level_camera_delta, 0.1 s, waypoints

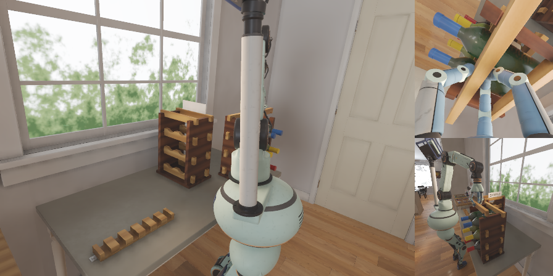R 299 243 1312, 8 100 3, -74 4 67, 10, tips 0 -25 146, 7 5 143, -4 5 145. Base. Camera 663, 2 30 95, 100 -7 0

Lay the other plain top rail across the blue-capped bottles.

R500500500500500500501t500524489i479487483m524484479 B499500500
